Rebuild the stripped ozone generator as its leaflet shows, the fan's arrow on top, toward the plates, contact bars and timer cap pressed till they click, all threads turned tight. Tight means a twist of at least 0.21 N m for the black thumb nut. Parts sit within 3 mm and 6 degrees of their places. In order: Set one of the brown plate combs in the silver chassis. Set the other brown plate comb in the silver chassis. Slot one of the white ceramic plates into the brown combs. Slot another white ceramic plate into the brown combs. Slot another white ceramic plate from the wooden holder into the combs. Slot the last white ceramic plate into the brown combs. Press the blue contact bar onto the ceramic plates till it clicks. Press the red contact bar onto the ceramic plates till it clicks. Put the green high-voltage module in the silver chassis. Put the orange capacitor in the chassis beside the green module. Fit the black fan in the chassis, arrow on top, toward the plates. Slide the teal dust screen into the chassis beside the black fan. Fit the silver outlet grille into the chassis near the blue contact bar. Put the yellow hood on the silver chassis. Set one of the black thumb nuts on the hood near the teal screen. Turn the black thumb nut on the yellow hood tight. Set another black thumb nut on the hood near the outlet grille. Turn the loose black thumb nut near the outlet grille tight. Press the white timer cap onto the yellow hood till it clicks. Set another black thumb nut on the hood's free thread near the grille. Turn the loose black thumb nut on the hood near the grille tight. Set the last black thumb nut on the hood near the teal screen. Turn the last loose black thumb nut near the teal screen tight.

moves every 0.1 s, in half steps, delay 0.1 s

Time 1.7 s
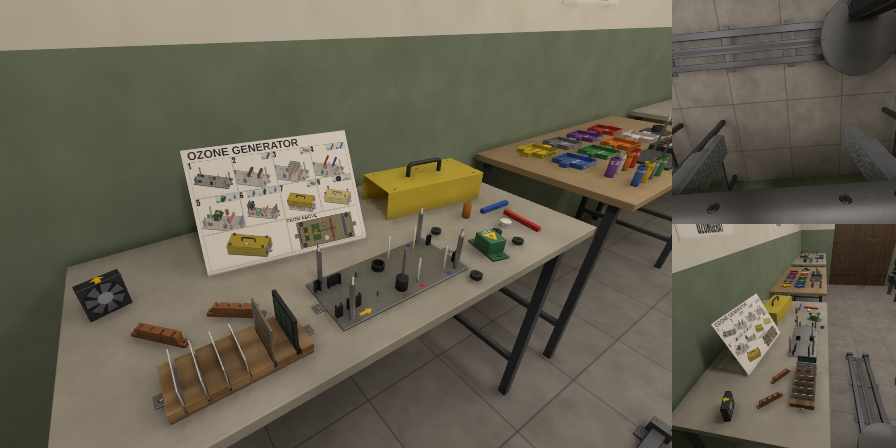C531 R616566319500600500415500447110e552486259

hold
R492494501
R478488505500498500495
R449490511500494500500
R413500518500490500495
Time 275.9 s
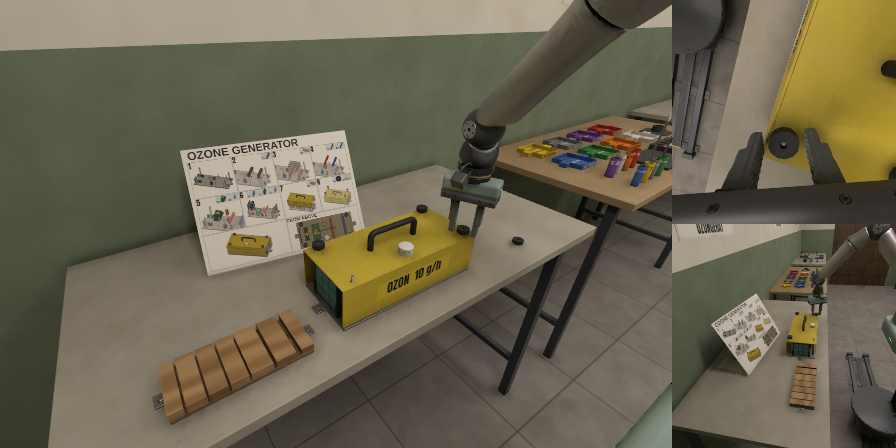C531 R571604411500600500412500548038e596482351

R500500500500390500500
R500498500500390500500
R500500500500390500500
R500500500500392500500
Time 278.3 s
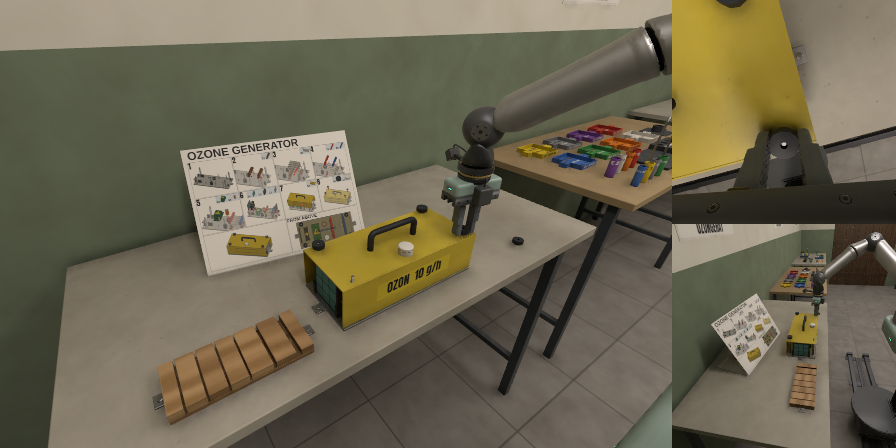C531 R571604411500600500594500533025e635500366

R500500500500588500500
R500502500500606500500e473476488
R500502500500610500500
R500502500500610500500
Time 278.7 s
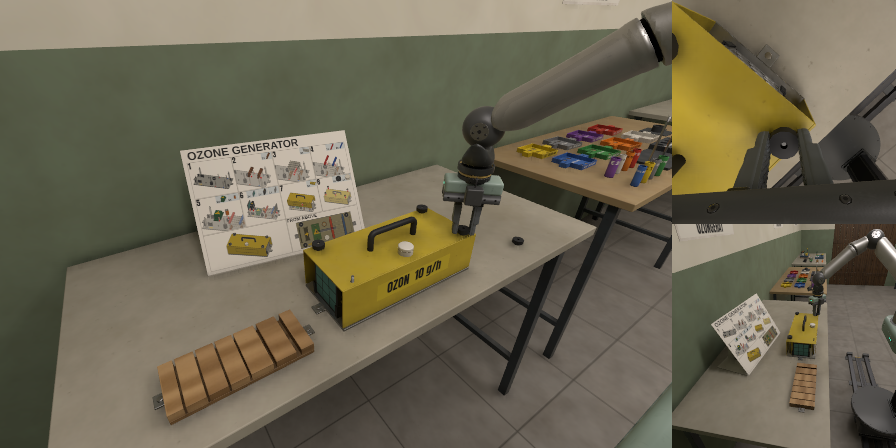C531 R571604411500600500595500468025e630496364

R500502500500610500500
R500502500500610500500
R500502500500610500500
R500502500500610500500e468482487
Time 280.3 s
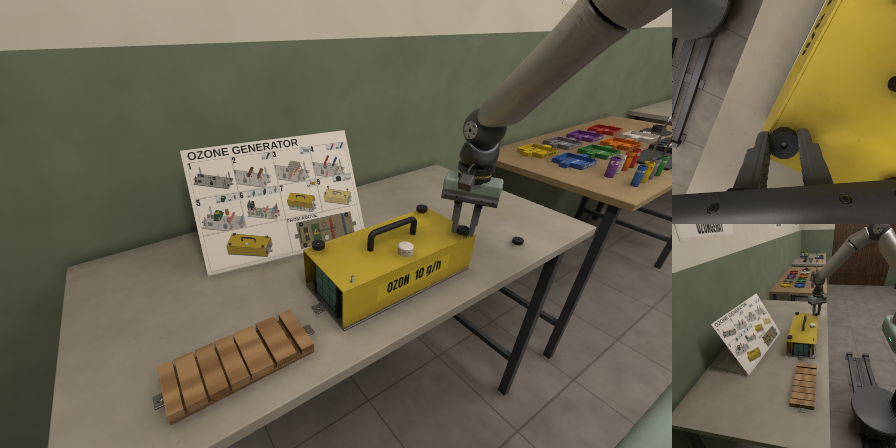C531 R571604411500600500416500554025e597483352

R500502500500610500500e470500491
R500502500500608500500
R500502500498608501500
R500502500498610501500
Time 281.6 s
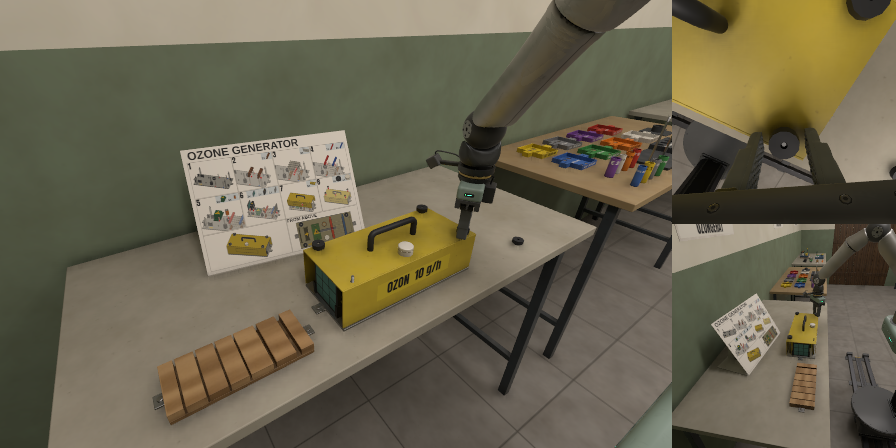C531 R571604411500600500544500590038e583483347

R500500500500498500500
R500500500500490500500
R500500500500452500500
R500498500500412500500
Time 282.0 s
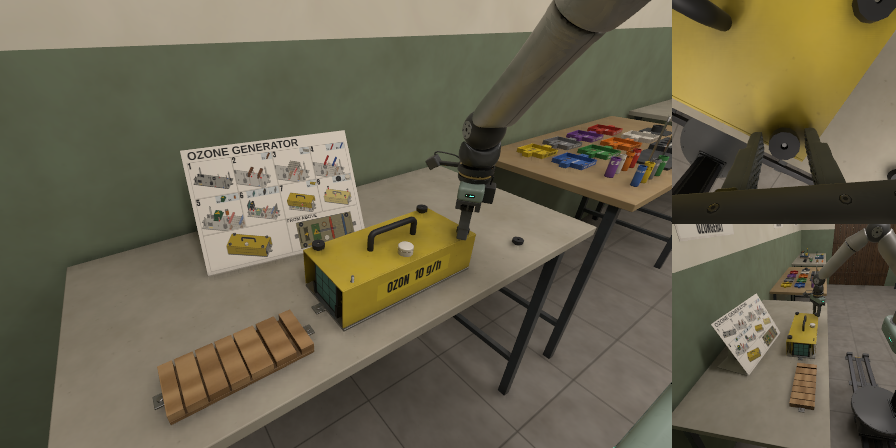C531 R571605411500600500536500593038e583483347

R500498500500394500500e540498514
R500500500500390500500
R500500500500390500500
R500500500500390500500
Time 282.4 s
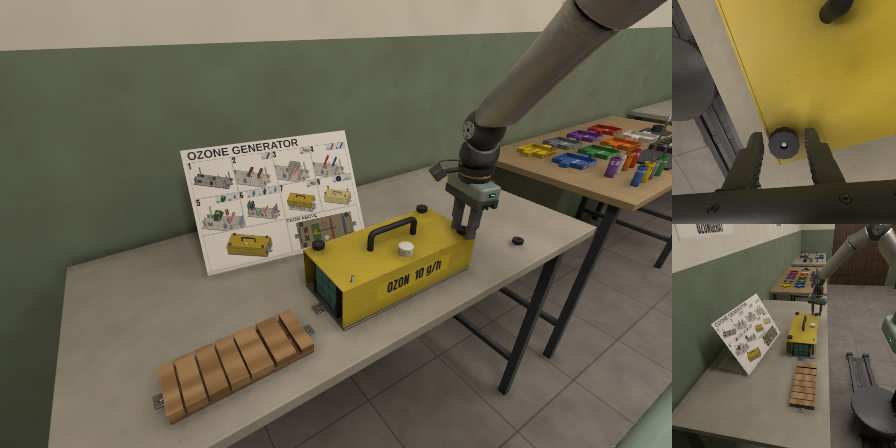C531 R571604411500600500457500590038e591482350

R500500500500390500500
R500502500500390500500
R500502500500390500500
R500500500500390500500e539506516
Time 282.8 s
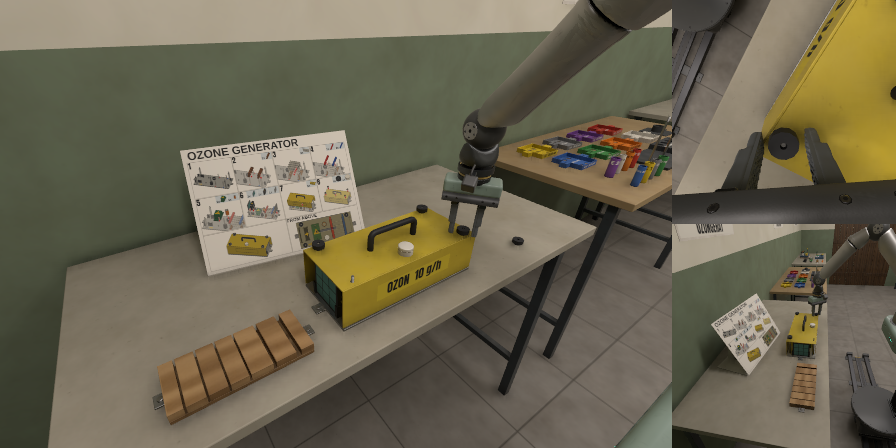C531 R570604411500600500404500528038e598483352

R500500500500390500500
R500500500500392500500
R500500500500392500500
R500500500500390500500
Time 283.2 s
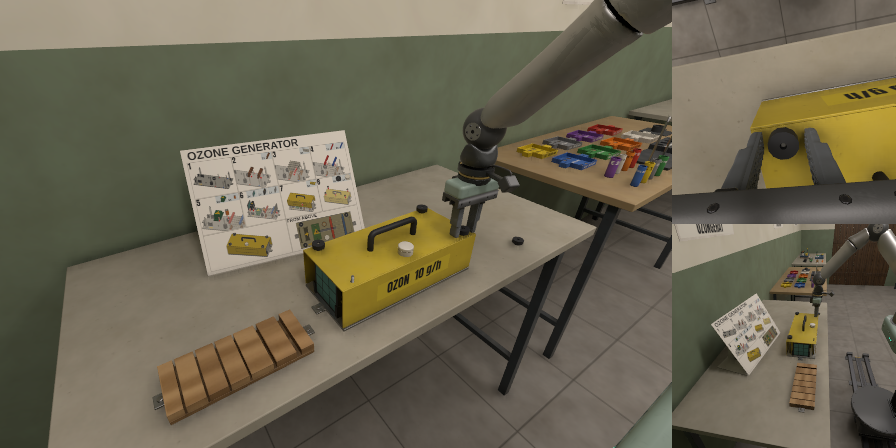C531 R570604411500600500415500447038e606484355

R500500500500390500500e541516516
R500500500500390500500
R500500500500390500500
R500500500500390500500
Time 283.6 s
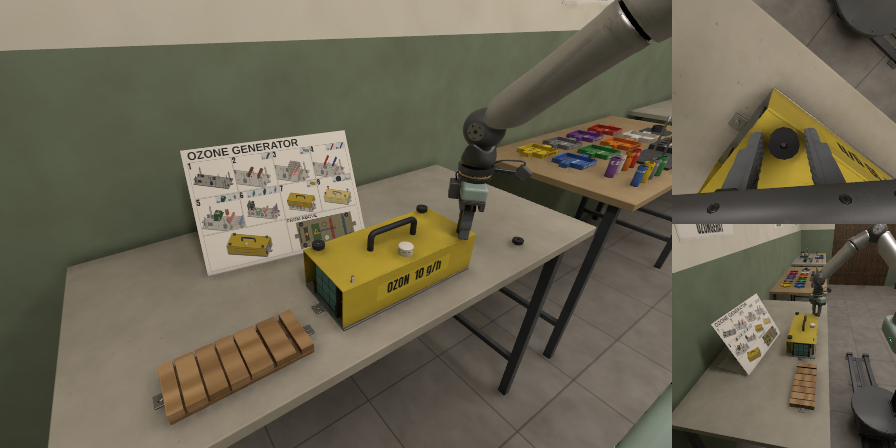C531 R571604411500600500484500401038e615487358

R500502500500392500500
R500500500500392500500
R500500500500390500500e541524516
R500500500500390500500
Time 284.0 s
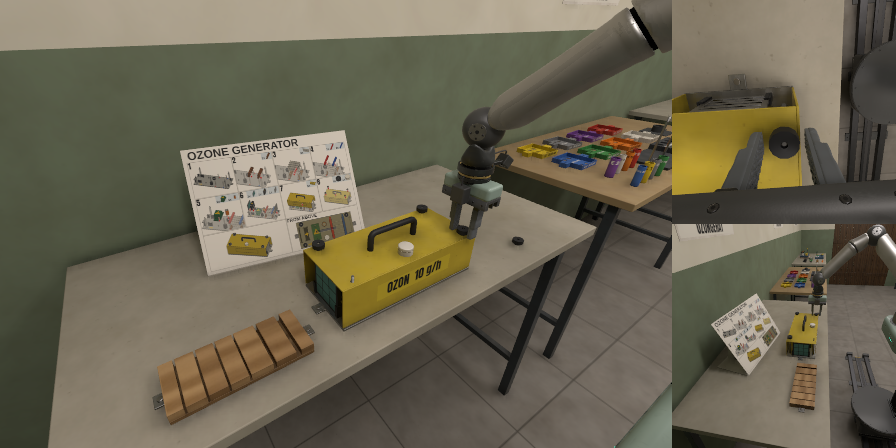C531 R570604411500600500563500422038e622491361

R502500499500390500500
R500500500500390500500
R500502500500390500500e537532515
R500502500500398500500
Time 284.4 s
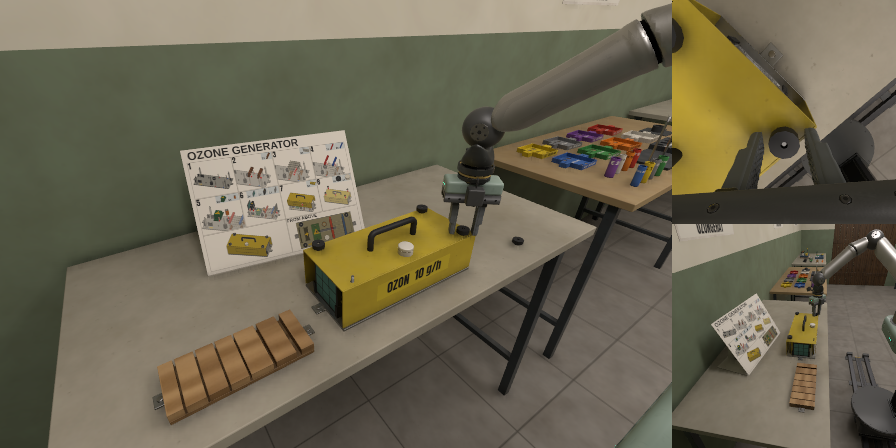C531 R571604412500600500600500496038e630497365

R500500500500438500500
R500500500501478502462
R500500500
hold
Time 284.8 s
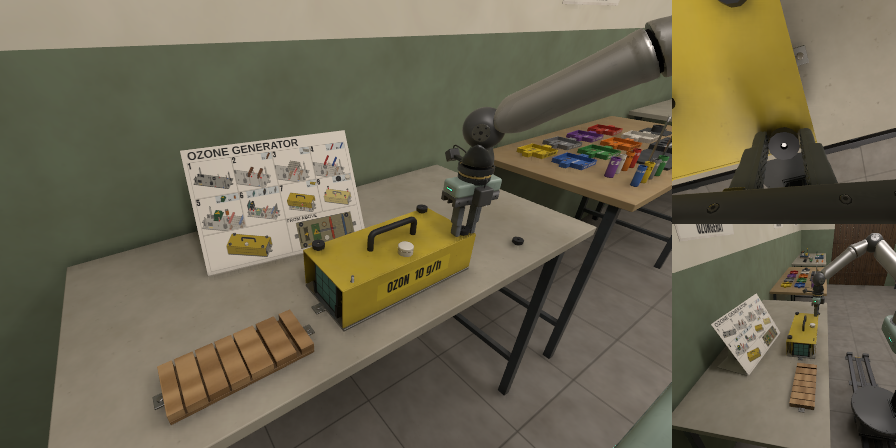C531 R571604411500600500594500534025e635501366

hold
R500500500500510500500
R500500500500548500500
R500500500500588500500
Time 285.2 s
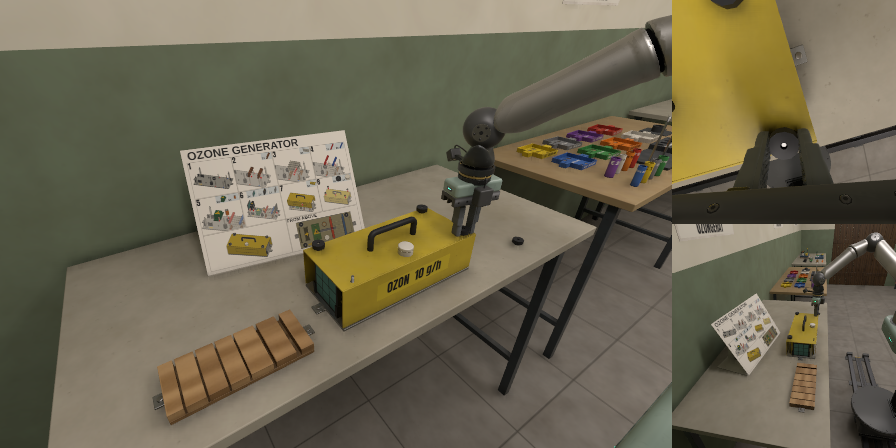C531 R571604411500600500596500527025e635501366

R500500500500606500500e469474489
R500500500500610500500
R500500500500610500500
R500500500500610500500
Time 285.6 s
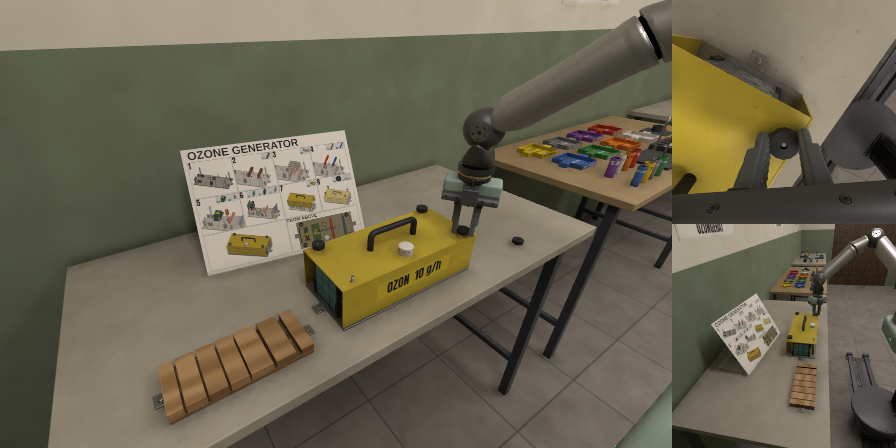C531 R571604411500600500586500449025e628495364

R500500500500610500500
R500500500500610500500
R500500500500610500500e468484487
R500500500500610500500
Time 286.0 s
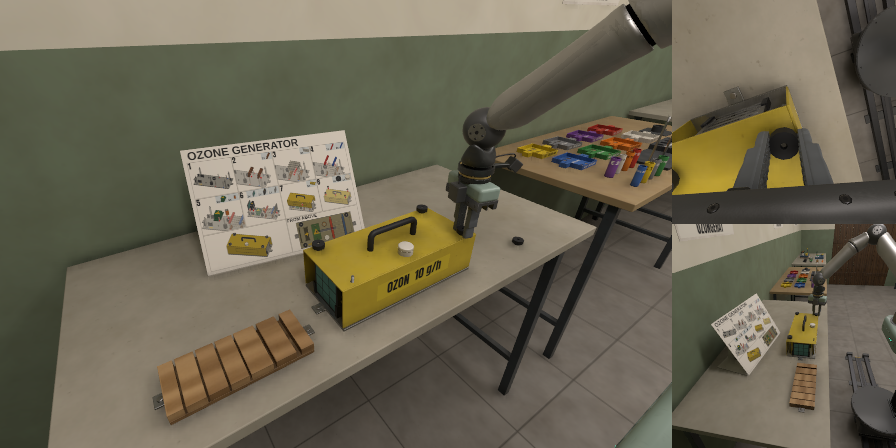C531 R571604411500600500519500402025e620489360

R500500500500610500500
R500500500500610500500
R500500500500610500500
R500500500500610500500
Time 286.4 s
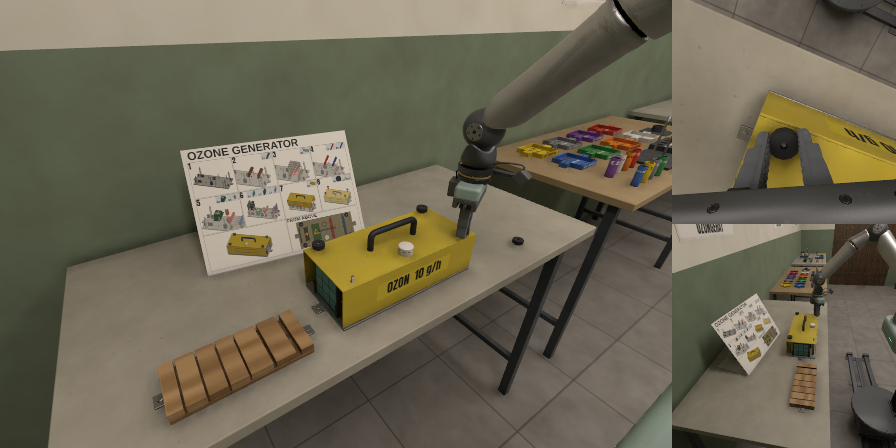C531 R571604411500600500439500421025e612486357

R500500500500610500500
R500500500500610500500
R500500500500610500500e469494489
R500500500500610500500
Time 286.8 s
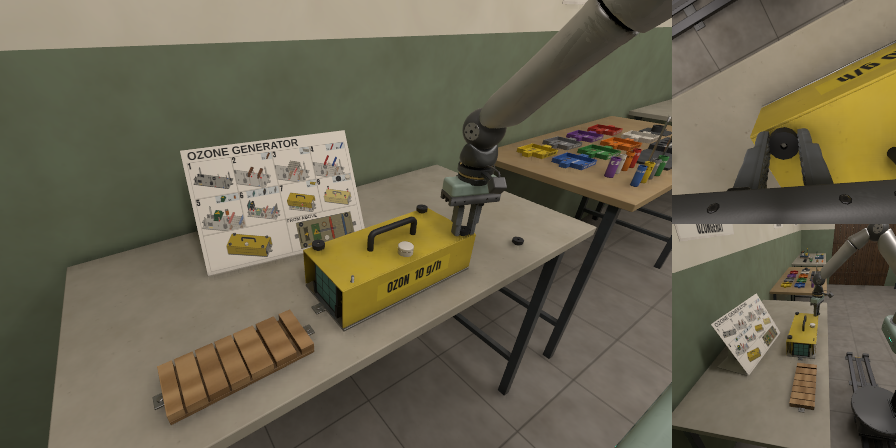C531 R571604411500600500400500493025e603484354

R500500500500610500500
R500500500500610500500
R500502500500610500500
R500502500500610500500
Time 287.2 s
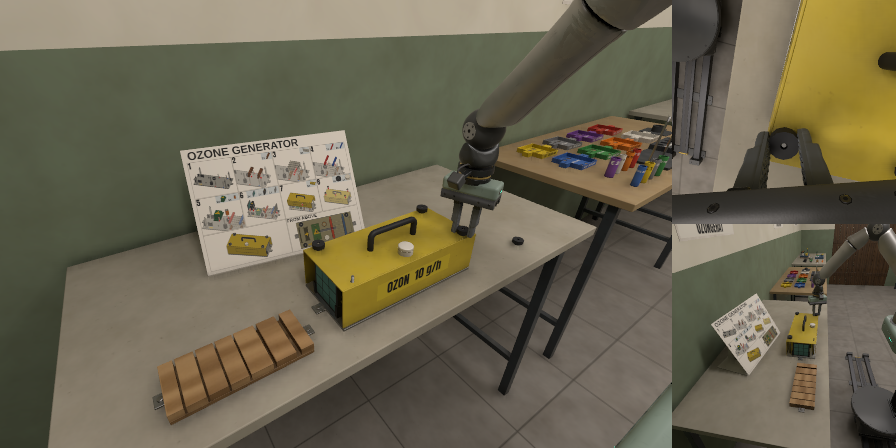C531 R571605411500600500429500570025e595483352

R500502500500610500500e469500489
R500502500500610500500
R500502500500610500500
R500502500500602500500
